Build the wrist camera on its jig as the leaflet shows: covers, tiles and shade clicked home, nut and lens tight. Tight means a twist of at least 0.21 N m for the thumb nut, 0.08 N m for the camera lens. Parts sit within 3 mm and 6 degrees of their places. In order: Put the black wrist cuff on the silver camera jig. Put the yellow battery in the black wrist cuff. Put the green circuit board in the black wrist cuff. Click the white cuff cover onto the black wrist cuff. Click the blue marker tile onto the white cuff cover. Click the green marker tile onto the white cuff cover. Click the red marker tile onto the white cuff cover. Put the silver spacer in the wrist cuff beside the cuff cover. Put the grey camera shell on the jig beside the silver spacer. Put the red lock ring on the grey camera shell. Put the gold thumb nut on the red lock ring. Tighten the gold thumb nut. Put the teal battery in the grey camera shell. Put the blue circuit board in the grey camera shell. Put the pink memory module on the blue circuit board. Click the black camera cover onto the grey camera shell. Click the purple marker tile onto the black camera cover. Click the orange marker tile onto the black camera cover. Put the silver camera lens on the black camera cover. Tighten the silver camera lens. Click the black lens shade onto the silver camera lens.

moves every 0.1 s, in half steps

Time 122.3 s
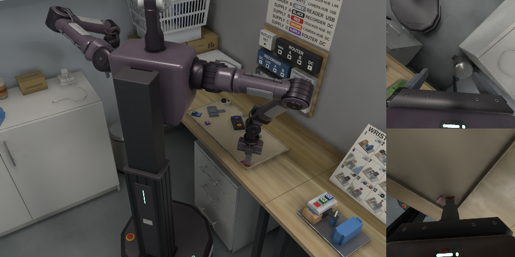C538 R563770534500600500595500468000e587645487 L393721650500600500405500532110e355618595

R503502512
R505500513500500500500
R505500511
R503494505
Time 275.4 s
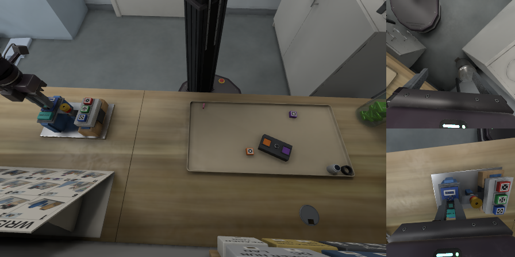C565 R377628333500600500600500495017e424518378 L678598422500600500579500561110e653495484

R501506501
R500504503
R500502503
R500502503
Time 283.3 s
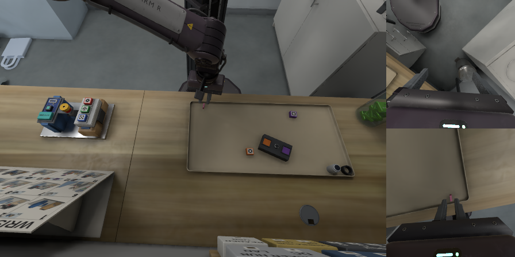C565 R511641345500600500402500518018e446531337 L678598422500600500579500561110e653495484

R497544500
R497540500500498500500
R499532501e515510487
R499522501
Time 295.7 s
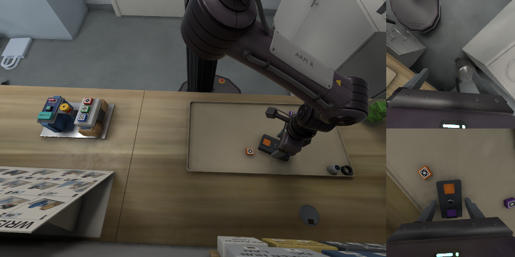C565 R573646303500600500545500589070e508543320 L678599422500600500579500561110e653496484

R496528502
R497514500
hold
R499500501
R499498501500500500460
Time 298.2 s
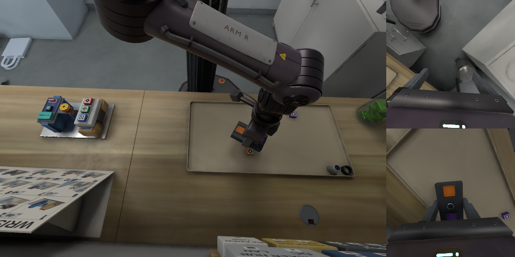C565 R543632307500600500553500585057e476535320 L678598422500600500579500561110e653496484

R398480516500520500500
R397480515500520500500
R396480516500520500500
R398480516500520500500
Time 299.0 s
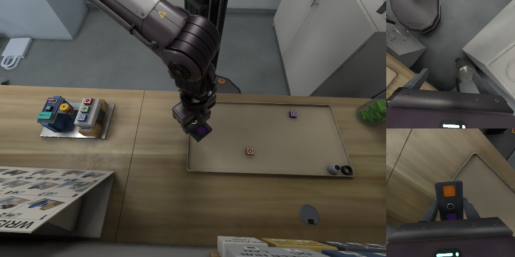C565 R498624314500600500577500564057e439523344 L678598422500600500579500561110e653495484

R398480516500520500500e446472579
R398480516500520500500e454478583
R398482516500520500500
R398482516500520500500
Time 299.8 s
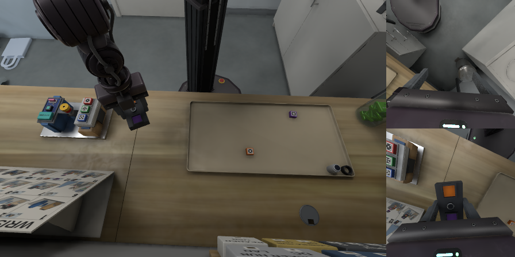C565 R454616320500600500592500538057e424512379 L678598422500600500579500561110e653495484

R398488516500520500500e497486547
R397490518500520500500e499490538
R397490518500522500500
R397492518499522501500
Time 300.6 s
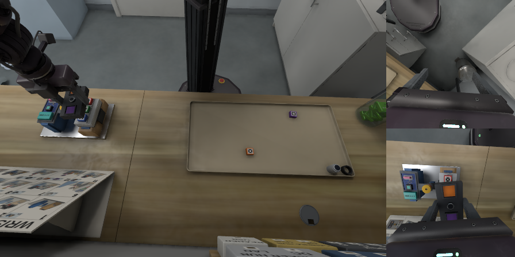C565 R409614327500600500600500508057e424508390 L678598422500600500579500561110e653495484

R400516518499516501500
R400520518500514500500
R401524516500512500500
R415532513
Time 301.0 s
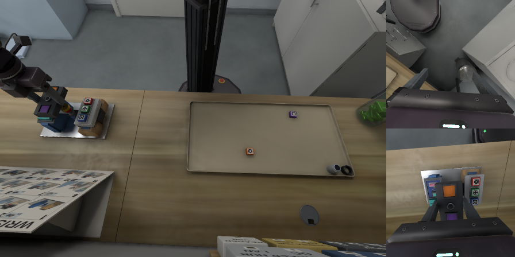C565 R387618330501600500600499497057e424512383 L678598422500600500579500561110e653495484

R434538511499502501500
R459538508
R480530506
R494516503500500503500
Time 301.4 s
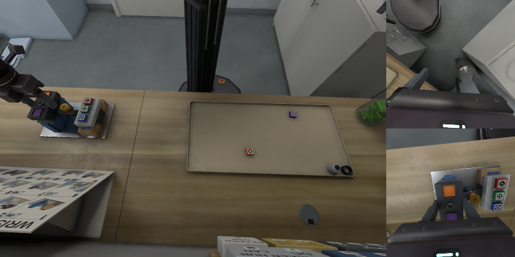C565 R377627331501600500600499496057e424518376 L678598422500600500579500561110e653495484

hold
hold
hold
R503504503503500506500
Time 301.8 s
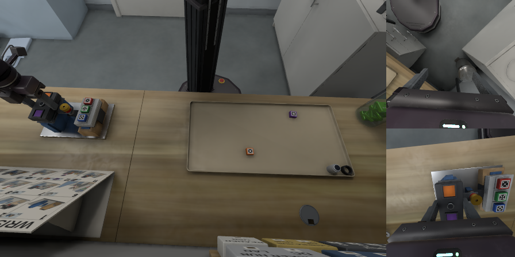C565 R377627331500600500600500496057e424518376 L678598422500600500579500561110e653495484

R504508501506500511500
R504508501506500508500
R503506503
R499502504
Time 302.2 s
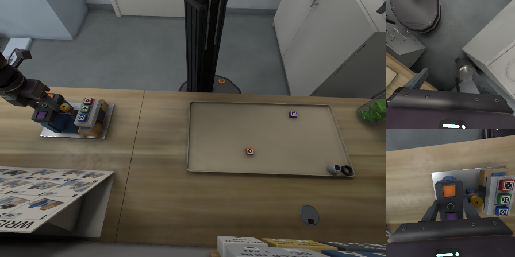C565 R377629331494600504600506496057e424518375 L678598422500600500579500561110e653495484

R497500506
R496500507
R496500507
R497502506500502497500
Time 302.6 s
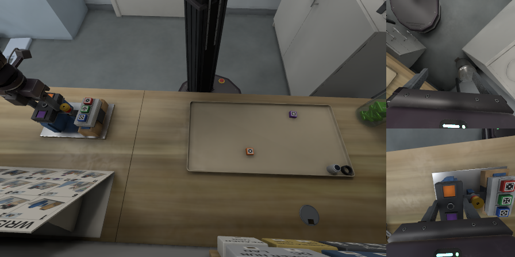C565 R377629332495600503600506496057e424519376 L678598422500600500579500561110e653495484

R499502504497500494500
R500502503494500494500
R499502501496500496500
R500504500498500496500
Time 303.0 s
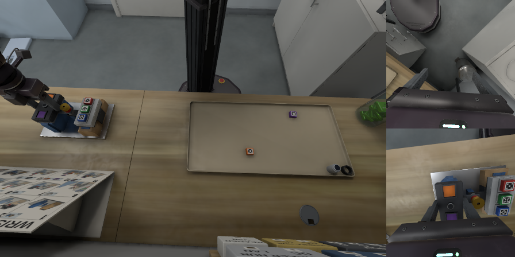C565 R377630332499600500600501495057e424520376 L678598422500600500579500561110e653495484

R500506500498500496500
R501510501
R501512501
hold
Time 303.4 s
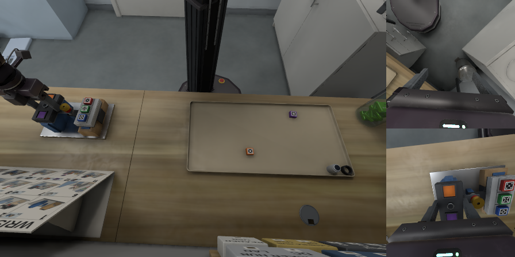C565 R377631332500600500600500495057e424521375 L678599422500600500579500561110e653495484

hold
hold
R500506503
R500500503
R500498503
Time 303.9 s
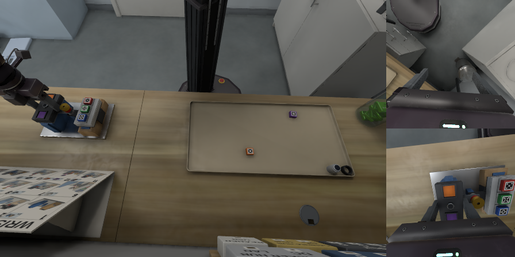C565 R377631332500600500600500495057e424520375 L678598422500600500579500561110e653495484

R500496503
R500494503
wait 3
R500498503
R500500503500500500515
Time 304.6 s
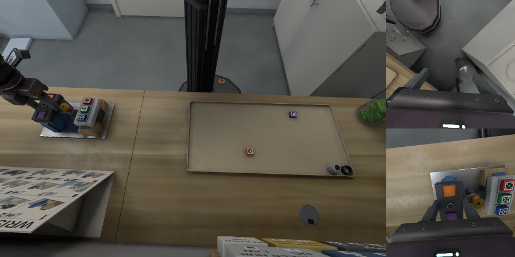C565 R377630332500600500600500495057e424520376 L678598422500600500579500561110e653495484

R501500501500500500508
hold
hold
hold
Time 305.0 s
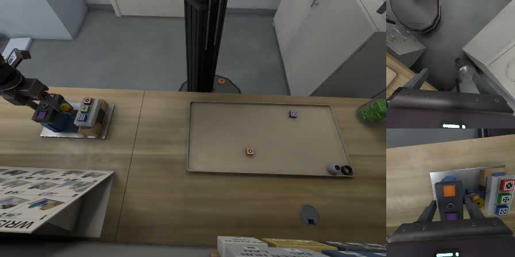C565 R377631332500600500600500495065e424520375 L678598422500600500579500561110e653495484

hold
R500494503
R500472503
R504450504500500500471
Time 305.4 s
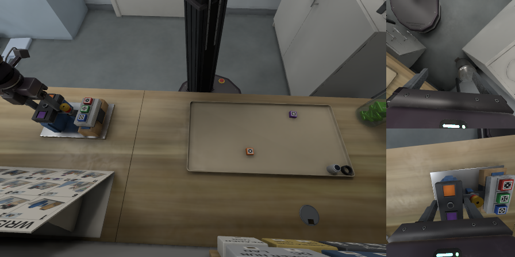C565 R377628332500600500600500495065e424519376 L678598422500600500579500561110e653495484

R518446504e496474533
R537456505e497474541
R565474504499498499500
R591490504500494500500
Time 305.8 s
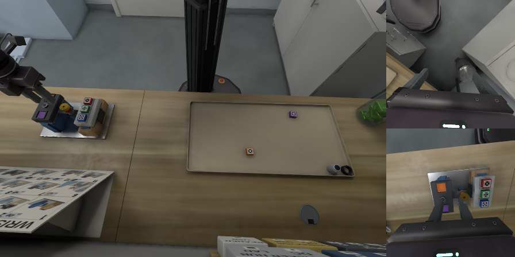C565 R385619332500600500600500496036e423512385 L678598422500600500579500561110e653495484

R605500504500490500500
R609506502499488499500
R609508502499484499500
R609510505501478499500
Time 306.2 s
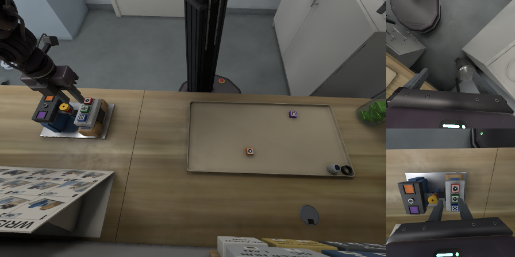C565 R408620332500600499600500506036e424510393 L678598422500600500579500561110e653495484

R608510506501476499500
R608508503499476499500e500506500
R608508503499476499500e498510496
R608508503501476499500e498510479
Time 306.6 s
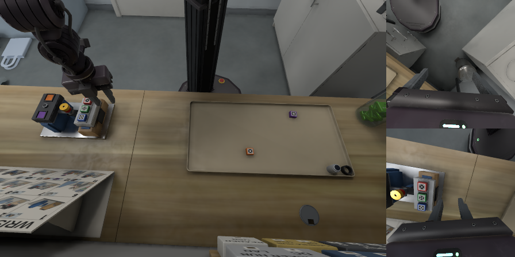C565 R432622333500600499597500524036e424510394 L678598422500600500579500561110e653495484

R609510505501476499500e498510470
R608510503500476500500e499512460
R608508503500476500500e499512452
R608508503499476499500e503520442
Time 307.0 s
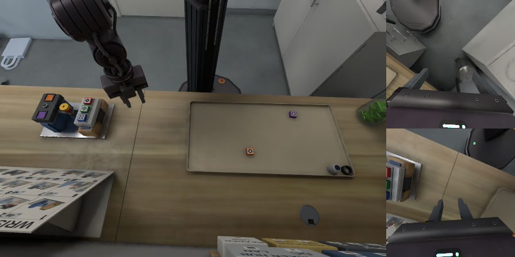C565 R456625334500600500591500541036e423513385 L678598422500600500579500561110e653495484

R608510503499476499500
R606510505501474499500
R606508505501474499500
R608510503500476500500
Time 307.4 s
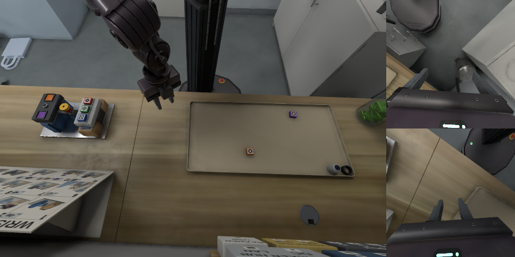C565 R480627334500600500582500558036e426518368 L678598422500600500579500561110e653495484

R608510503500476500500
R608508503500476500500
R608508503500476500500
R608508503499476499500
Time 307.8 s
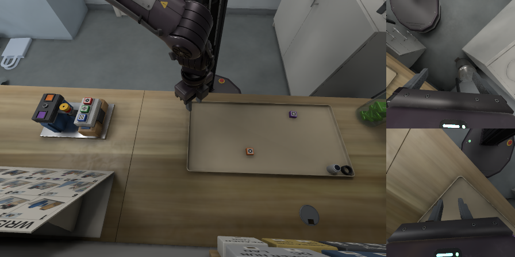C565 R504629335500600500569500572036e439524344 L678598422500600500579500561110e653495484

R606508505499476499500e597526407
R606508505500476500500e607524414
R608508501500476500500e613520426
R608510503501476499500e615520441
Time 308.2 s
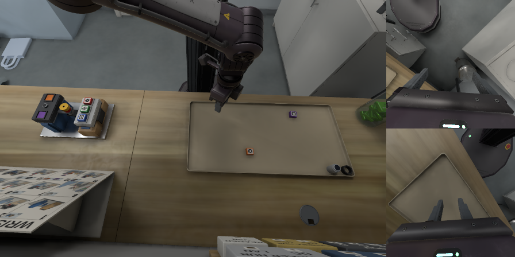C565 R528631335500600500555500583036e462530325 L678598422500600500579500561110e653495484

R608508503501474499500e616518454
R606508505500474500500e620518465
R606508505499476499500e614516476
R608508503499476499500e610514486
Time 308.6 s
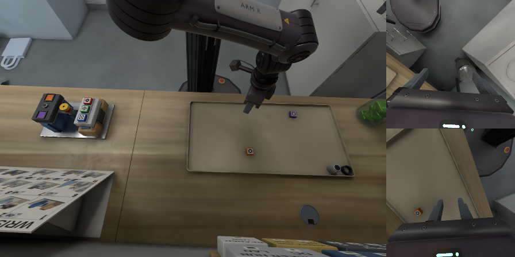C565 R552634336500600500538500592036e487533317 L678598422500600500579500561110e653495484

R605508504500476500500e609514496
R605508504500478500500e609510505
R605508504499482499500
R606508502500484497500
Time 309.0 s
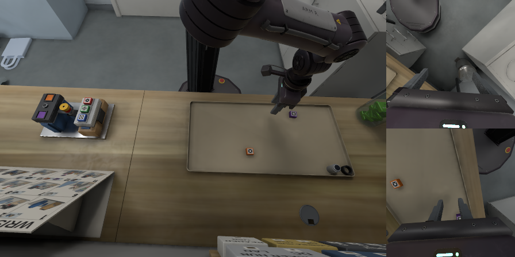C565 R576636337500600500523500597036e511536318 L678599422500600500579500561110e653495484

R596508504501488499500
R584506503499494499500
R564502500499498499500
R544500501
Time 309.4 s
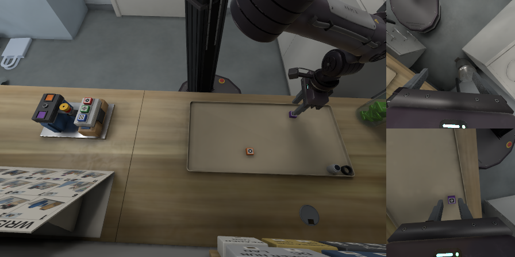C565 R593637337500600500517500599036e528538324 L678599422500600500579500561110e653495484

R518500501
hold
hold
hold
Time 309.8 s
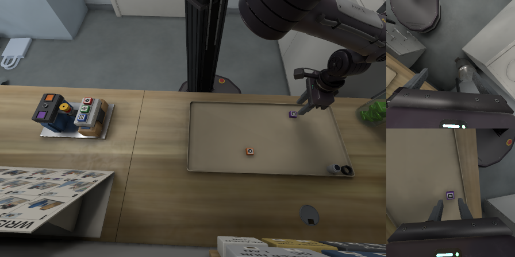C565 R597638337500600500517500599036e531539325 L678598422500600500579500561110e653495484

hold
R499500499
R497500497
hold
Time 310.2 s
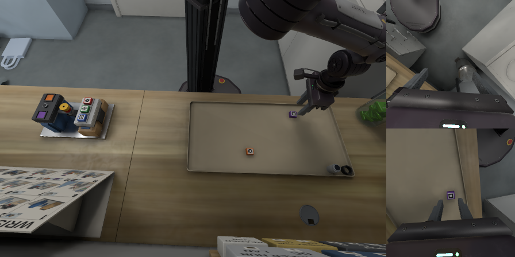C565 R598638337500600500517500599036e531539325 L678599422500600500579500561110e653495484

R494498500
hold
R497498500
R497508500
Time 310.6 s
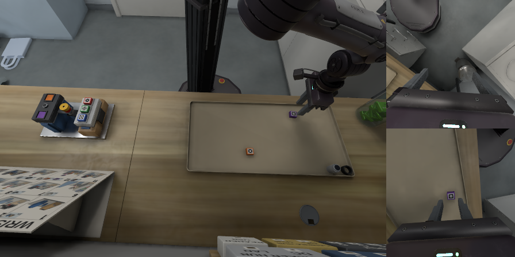C565 R597638337500600500517500599036e530539325 L678599422500600500579500561110e653495484

R499526501500498500500
R497538503
R499540501e513516512
R497536500
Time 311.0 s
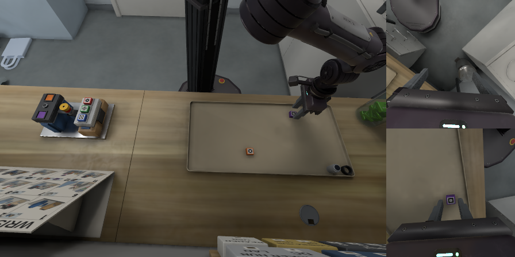C565 R597646337500600500516500599036e532542327 L678599422500600500579500561110e653495484

R497526500
R497514500
R497506500
hold
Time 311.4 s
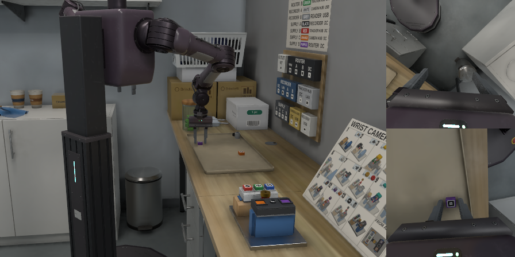C514 R508629703500600500400500499036e528524640 L410578767500600500426500568110e353475732

hold
R499498496500500500464
hold
R500498497
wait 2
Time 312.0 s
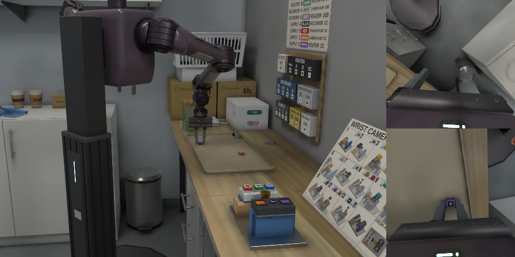C514 R508629702500600500400500499023e528524640 L410578767500600500426500568110e353475732

hold
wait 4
R501474492
R505450479
R510442453500502500500
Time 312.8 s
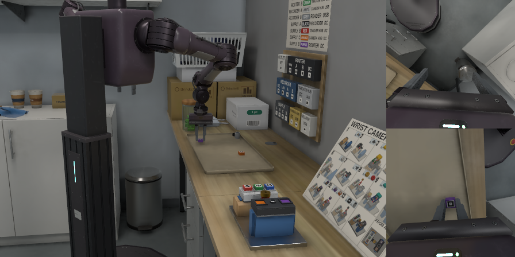C514 R508624701500600500400500499023e531521638 L410578768500600500426500568110e353475732

R517448425500504500500
R523464406500506500500e549474422
R524478398500510500500e543480414
R524486393498514501500e535486410
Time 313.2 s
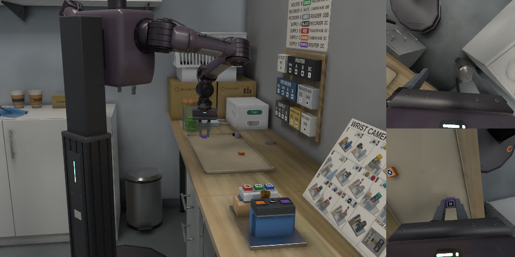C514 R513615682501600501400500504023e541516621 L410578767500600500426500568110e353475732

R522488395498518501500
R522488395500520500500
R524488393500522500500
R525490392500524500500
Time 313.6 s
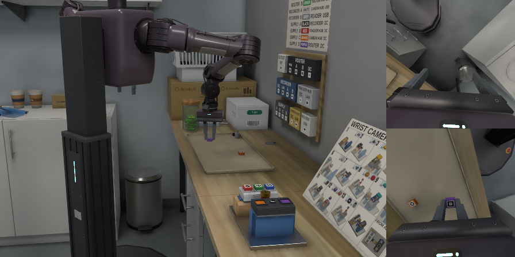C514 R518613659500600500402500519023e546513598 L410578767500600500426500568110e353475732

R526490394500524500500
R525490395498524501500
R525488395498524501500
R525488395500524500500
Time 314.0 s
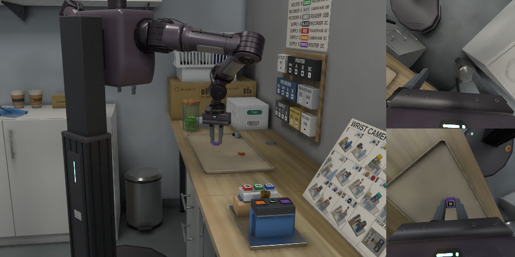C514 R524610636500600500407500537023e543510572 L410578767500600500426500568110e353475732

R524488393500524500500
R522490395500524500500
R525490395500524500500
R526488397500524500500
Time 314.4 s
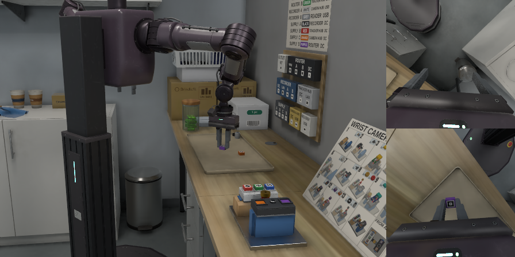C514 R529608613500600501415500553023e530504547 L410578767500600500426500568110e353475732

R523488396500524500500e417480417 Le504500502
R522488395500524500500
R525488395500524500500
R524488393498524501500
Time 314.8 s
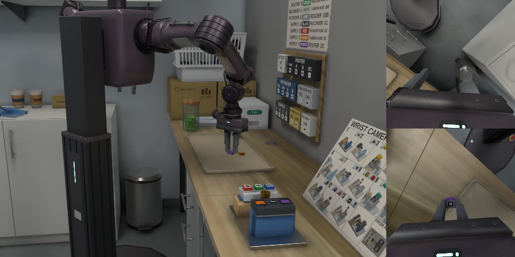C514 R535606591500600501427499568023e510499531 L410578767500600500426500568110e354475732

R523490396497524500500e426482463
R525490395499524498500e429488470
R525488395500524500500e436488477
R524488393500524500500e447488485
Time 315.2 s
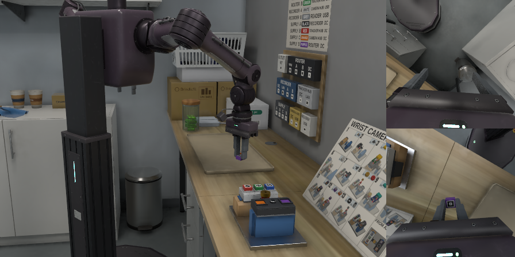C514 R541603568500600500440500580023e494496524 L410578767500600500426500568110e354475732

R523488396500524500500
R523488396500524500500
R523488396499524498500
R523488396499524498500e486498498
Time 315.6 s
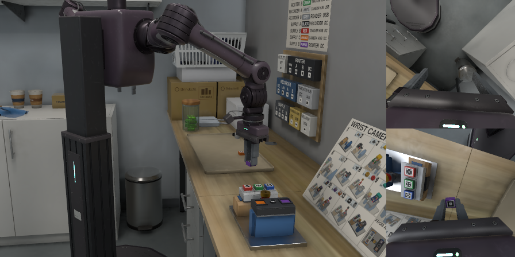C514 R546601545500600501456500590023e487493522 L410578767500600500426500568110e354475732

R523488396500524500500e494500499
R522490395500524500500e503500500
R522488395497524500500e508502501
R523488396497522500500
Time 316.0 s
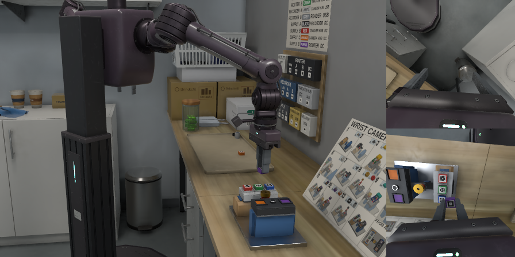C514 R551598522500600500473500596023e486493522 L410578767500600500426500568110e354475732

R523488396500520500500
R523490396500516500500
R523492399499512498500
R520504406499508498500
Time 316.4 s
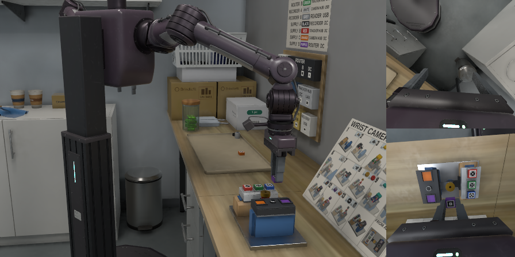C514 R557596499500600501485499599023e495494524 L410578767500600500426500568110e354475732

R515516419
R511524447
R507526475
R500516493
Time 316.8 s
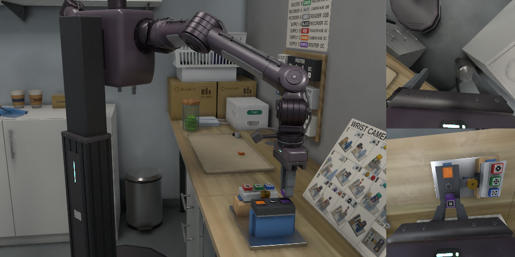C514 R560601487500600501487499599023e505499528 L411578767500600500426500568110e354475732

R496504498
hold
hold
hold
